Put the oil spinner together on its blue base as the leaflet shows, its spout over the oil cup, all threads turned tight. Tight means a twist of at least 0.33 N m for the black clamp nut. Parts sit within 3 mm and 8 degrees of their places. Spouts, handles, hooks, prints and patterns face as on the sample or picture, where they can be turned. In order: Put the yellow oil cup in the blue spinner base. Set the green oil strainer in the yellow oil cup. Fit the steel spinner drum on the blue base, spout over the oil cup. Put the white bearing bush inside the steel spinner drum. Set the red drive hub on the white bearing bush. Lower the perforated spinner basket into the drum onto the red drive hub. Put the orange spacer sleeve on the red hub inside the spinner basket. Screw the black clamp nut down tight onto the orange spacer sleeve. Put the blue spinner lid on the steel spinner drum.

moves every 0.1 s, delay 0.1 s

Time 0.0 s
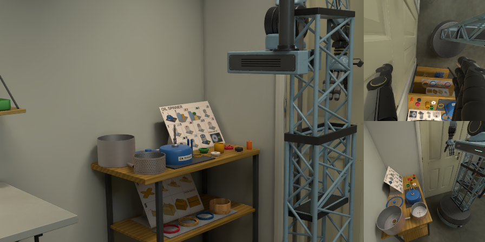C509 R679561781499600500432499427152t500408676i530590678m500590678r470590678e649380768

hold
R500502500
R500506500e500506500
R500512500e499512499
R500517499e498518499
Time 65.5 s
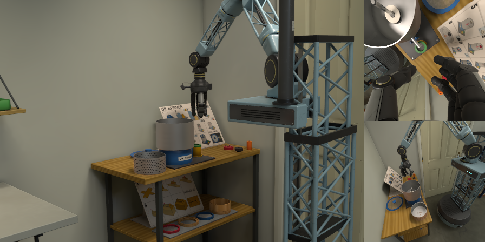C509 R527593865500600497493503600057t500468676i530530678m500548678r470531678e580443803

R539529542502502500500e519526528
R539530541502502500500
R538532540502502500500
R537533539
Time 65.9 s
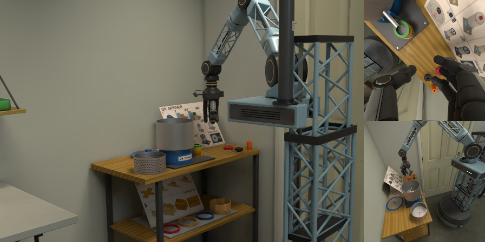C509 R543605882500600498496502600057t500468676i530530678m500548678r470531678e588455814

R536536539501501500500
R535538537501502500500
R530539533
R525538527
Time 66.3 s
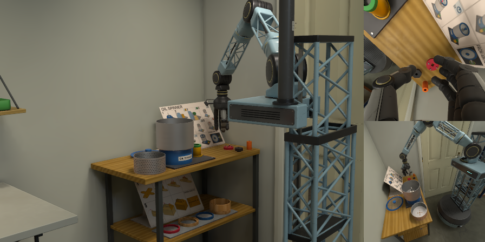C509 R558620897500600499498501600057t500468676i530530678m500548678r470531678e594470825

R515532517e509529515
R507525508
R502514503
R500507500
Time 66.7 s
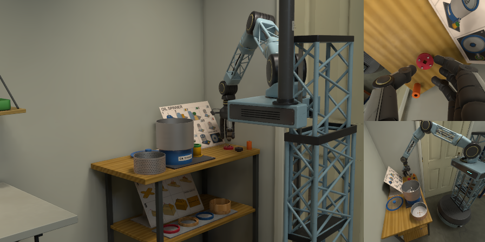C509 R564633904500600499498501600057t500468676i530530678m500548678r470531678e597480829

R499502499501500500500
R499501499
hold
R500500500
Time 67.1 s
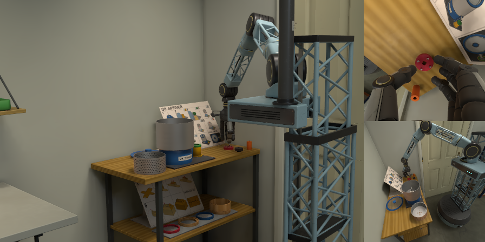C509 R564634904500600500498500600057t500468676i530530678m500548678r470531678e596480829

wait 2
R500501500t500493500i500507500m500489500r500506500
R500503500t500489500i500510500m500492500r500510500
R500505500t500486500i500513500m500497499r500513500
R500507500t500489500i500510500m500503500r500510500
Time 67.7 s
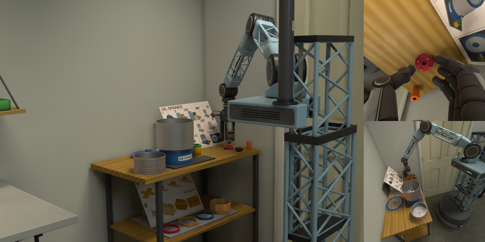C509 R564635904500600500498500600056t500462676i530537678m500541678r470537678e596481830

R500511500m500504500
R500514500
R500516500
R500515500
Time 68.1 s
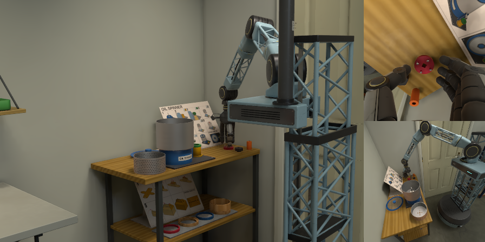C509 R564640904500600500498500600067t500454676i530545678m500544678r470544678e595485831

R500511500
R500506500
hold
hold
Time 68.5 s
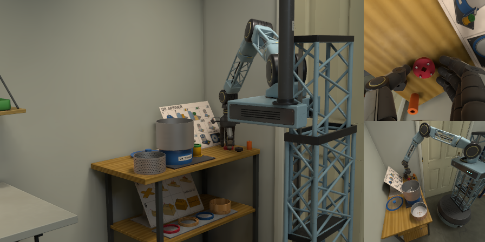C509 R564644904500600500498500600068t500453676i530545678m500544678r470545678e595487832

R500500500
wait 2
R500501499t500503500i500497500m500496500r500497500
Rt500507500i500493500m500493500r500493500
Rt500510500i500490500m500490500r500490500
Rt500512500i500488500m500488500r500488500
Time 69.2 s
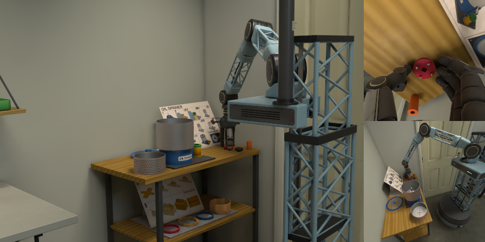C509 R564644904500600500498500600058t500458676i530539678m500539678r470539678e595487832

Rt500512500i500488500m500488500r500488500
Rt500499500i500488500m500500499r500488500
Ri500488500m500500499r500489500
Ri500488500r500488500
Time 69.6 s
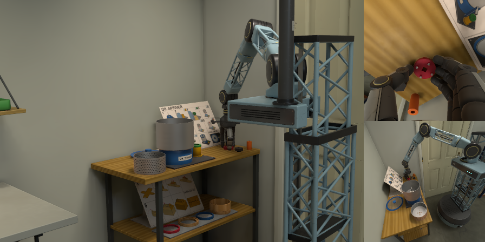C509 R564644904500600500498500600055t500460676i530526678m500539678r470526678e595487832

R500501500i500488500r500488500
Rt500506499i500500499m500497499r500501499
Rt500516497i500499498m500494499r500501499
Rt500524494i500497497m500491498r500499497
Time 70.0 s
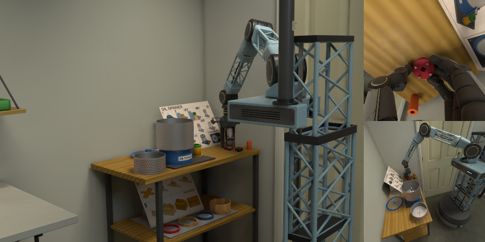C509 R564644904500600500498500600054t500460676i530522678m500537678r470521678e595487832

Ri500493497m500491498r500494497
R500497500t500520495i500490497m500488498r500492497
R499493499i500489497m500487498
R497485497
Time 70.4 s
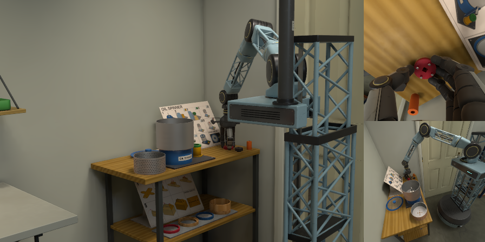C509 R564643903500600500498500600052t500463675i530524678m500539678r470522677e595486832

R494479494
R489471489500501500500
R484468483500502500500
R478462477500503500500
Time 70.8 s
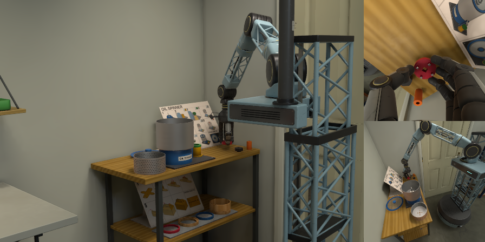C509 R560632899500600500499500600052t500463675i530524678m500539678r470522677e593477828

R474459472500503500500e489461479
R470457469500504500500
R468457466500505500500
R466458464499507500500
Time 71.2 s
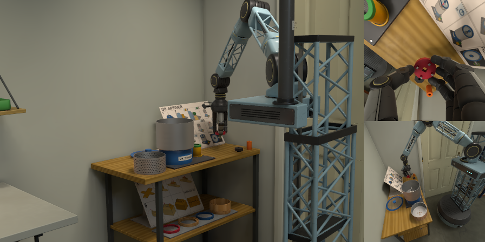C509 R548615887500600501505499600052t500463675i530523678m500539678r470522677e586460817

R465459464499507500500
R464461464499507500500
R463462463499508500500e483470468
R462464461499508500500e484472468
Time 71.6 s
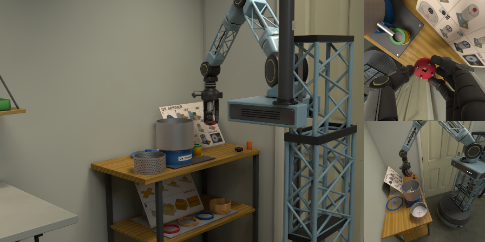C509 R533599872500600501516499599052t500463675i530523678m500539678r470522677e578445804

R463466460500508500500e483474468
R461469460500507500500
R459471459499507500500
R458475458499507500500
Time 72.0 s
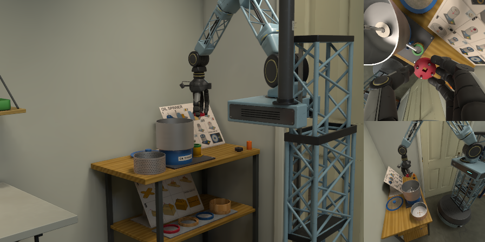C509 R517586856500600501527499596052t500463675i530523678m500539678r470522677e570435790

R458480457500506500500
R457489455500505500500
R457498456499505500500e478496481
R460510459499504500500e477503489
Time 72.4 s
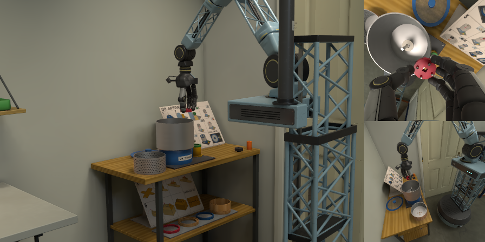C509 R499580838501600502535498594052t500463675i530523678m500539678r470522677e561431780

R467521465
R479524477500501500500
R490521489
R497514497
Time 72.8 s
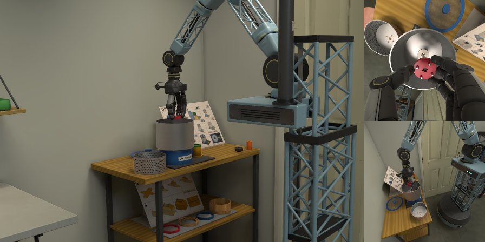C509 R489589827501600502537498593052t500463675i530523678m500539678r470522677e552434779

R500508500
hold
hold
Ri500489496m500486497r500494498
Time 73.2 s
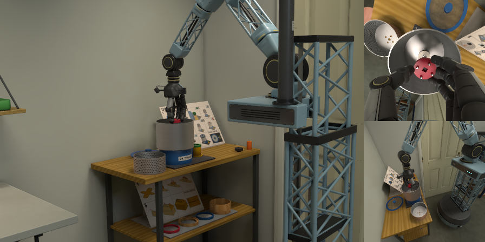C509 R489591827501600501537498593052t500463675i530523678m500538678r470522677e551435779

hold
R500500500
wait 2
R500502500500499501500
R500504500
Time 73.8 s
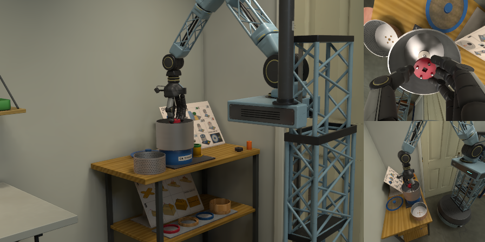C509 R489592827500600501536498593052t500463675i530523678m500538678r470522677e551435780

R501505500
R501504500
hold
R500500500
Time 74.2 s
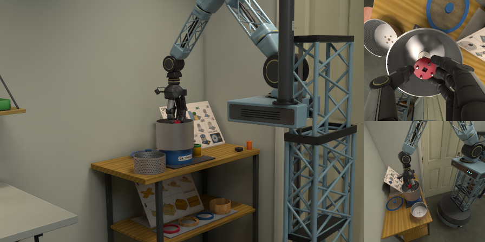C509 R489594827500600501536499593052t500463675i530523678m500538678r470522677e551436780

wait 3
R500500500
R500501500
R500502500
hold
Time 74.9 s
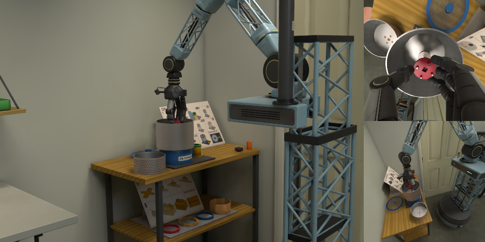C509 R489594827500600501536499593052t500463675i530523678m500538678r470522677e551436781

R500501500
R500501500
R500502500
R500502500
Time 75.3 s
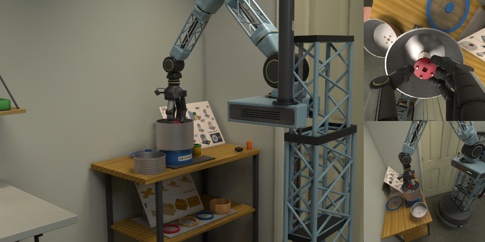C509 R489595827500600501536499593052t500463675i530523678m500538678r470522677e550437781

R500502500
R500504500
R500505500
R500506500
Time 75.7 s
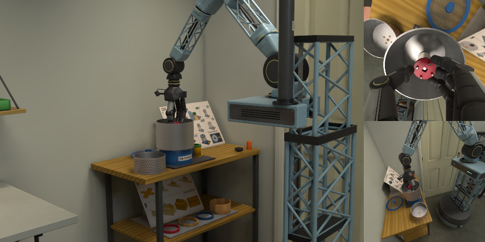C509 R489596828500600501536499593052t500463675i530523678m500538678r470522677e550438782

R500506500
R500506500
R500506500
R500505499500499500500
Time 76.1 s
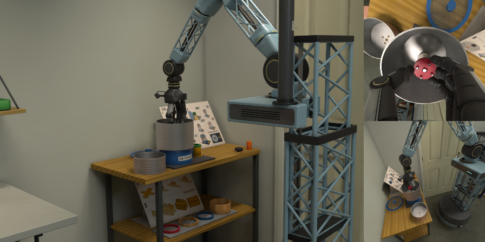C509 R489599828500600501536499593052t500463675i530523678m500538678r470522677e548439783

R500505499
R500505500
R500506500
R500506500
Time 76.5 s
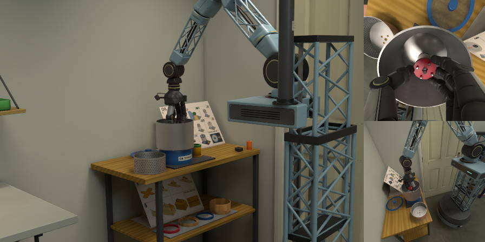C509 R489601827500600501535499594052t500463675i530523678m500538678r470522677e547440783

R500506500
R501505500
R501505500
R500505500
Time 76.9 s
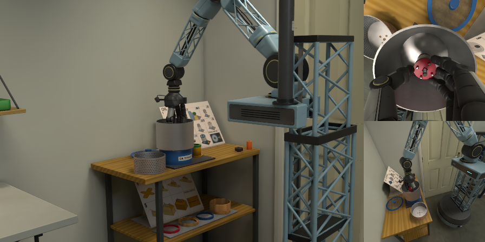C509 R489604827500600501535499594052t500463675i530523678m500538678r470522677e546442784

R500506500
R500506500
R500506500
R500505500t500518496r500495499
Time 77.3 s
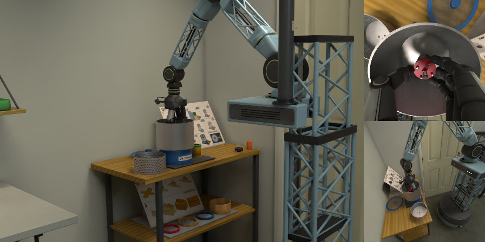C509 R489606827500600501535499594052t500463675i530523678m500538678r470522677e545443785

R500505500
R501506500
R501506500
R500506500
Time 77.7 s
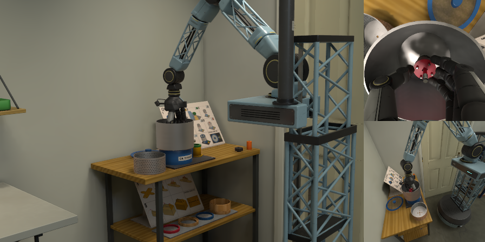C509 R489609827500600501535499594052t500463676i530523678m500538678r470522677e544445786

R500505501
R500505501
R500504500
R500503499
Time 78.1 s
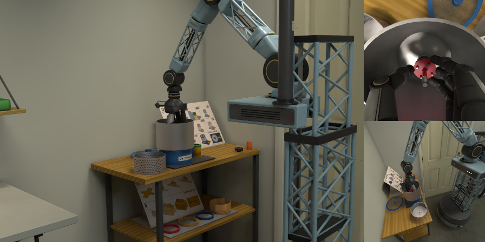C509 R489611828500600501535499594052t500463676i530523678m500538678r470522677e543446787

R500502500
R500502500
R500502500
hold
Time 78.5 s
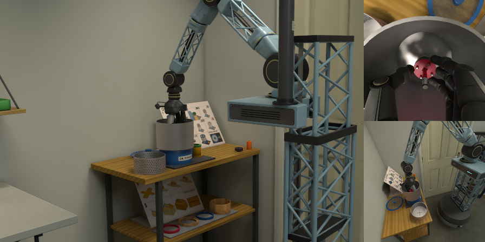C509 R489612827500600501535499594052t500463676i530523678m500538678r470522677e543447787

R500501500
R500502500
R500503500
R500504500
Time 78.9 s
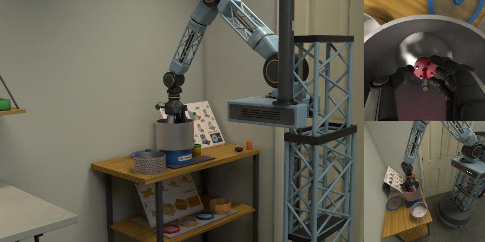C509 R489613827500600501535499594052t500463676i530523678m500538678r470522677e542447787

R500504500
R500503500e502503504
Re502502504
R500501500
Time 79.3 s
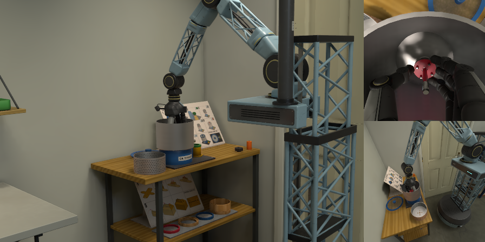C509 R489615827500600501535499594052t500463676i530523678m500538678r470522677e542448789

R500501500
R500502500
R500500500
hold
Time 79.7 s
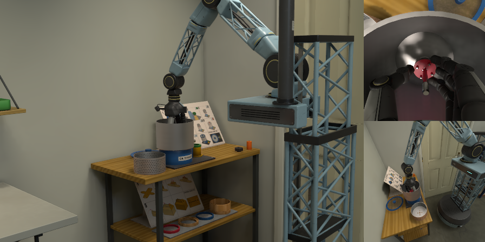C509 R489615827500600501535499594052t500463676i530523678m500538678r470522677e542449789

hold
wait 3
Rt500501500i500507500m500509500r500507500
Rt500501500i500506499m500510501r500505499
Rt500501500m500512501r500505499
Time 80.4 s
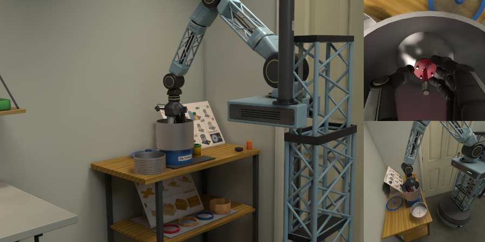C509 R489615827500600501535499594057t500463676i530527678m500543678r470525677e542448789

Rt500500499i500505499m500511500r500505499
Rt500500499i500507500m500503499r500506499
Rt500501500i500505501m500499499r500508500
Rt500501500i500502501r500506501
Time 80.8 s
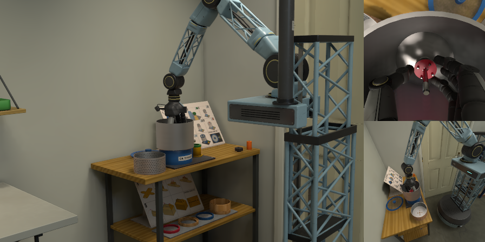C509 R489615827500600501535499594065t500462675i530533677m500551678r470531676e542448789

Rr500503501
Rm500498500r500500501
Rm500499500
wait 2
R500500499498500501500
R499498497496500501500
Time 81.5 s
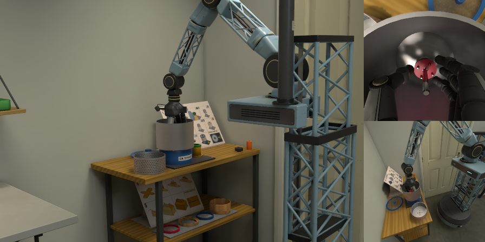C509 R489615827500600501535500594063t500462675i530533678m500549677r470534677e543449789

R500494498
R500489498
R500479499i500501500r500501500
R500468500
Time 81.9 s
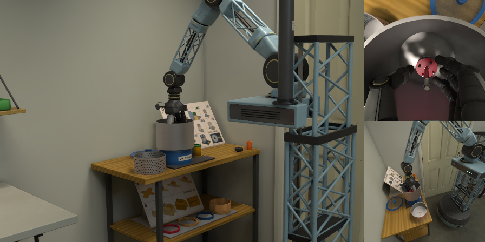C509 R489608827499600498535502594063t500463675i530533678m500549677r470534677e546446789

R500457500
R500453499
R500460499
R500472500
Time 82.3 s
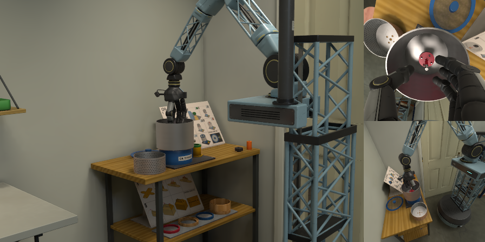C509 R489593826499600498535502594063t500463675i530534678m500549677r470534677e553436782

R500484501
R500492501
hold
R500499500
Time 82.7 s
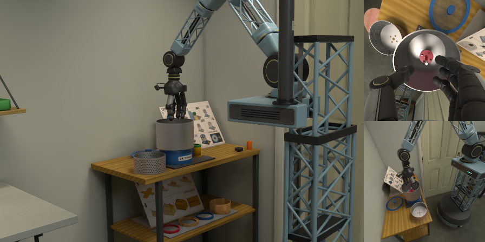C509 R489588826499600498535502594063t500463675i530534678m500549677r470534677e554434780

hold
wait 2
Rt500481501i500512501m500493501r500512501
Rt500482501m500495502
Rt500482500i500512501m500495502r500512501
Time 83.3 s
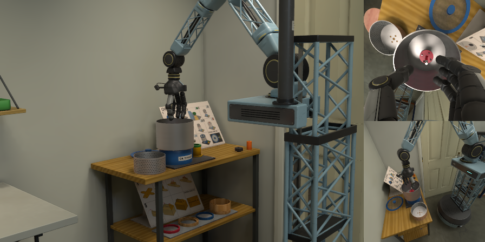C509 R489588826499600498535502594069t500452676i530542679m500545678r470542678e554434780

Rt500482499i500512501m500495502r500512501
Rt500485499i500512500m500494501r500512500
Ri500512500m500494501r500512500
Rt500491500i500512500m500493501r500511500
